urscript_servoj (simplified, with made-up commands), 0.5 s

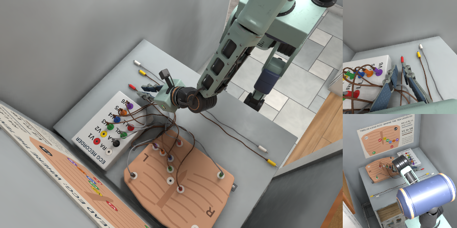R joints -14 54 -15 99 -63 49 -38, 558 -197 59, 9 -81 -58, -99 -10 -1, 17. Torso joints 395. Base. Camera 800 171 828, -28 -28 -92, -61 79 -5
servoj([-0.2510, 0.9340, -0.2531, 1.7264, -1.1030, 0.8625, -0.6672])
rq_move(223)
set_torso([0.395])
set_base([0.000, 0.000, 0.0000])

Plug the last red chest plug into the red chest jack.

servoj([-0.1759, 0.9982, -0.2650, 1.6530, -1.0735, 0.8573, -0.6904])
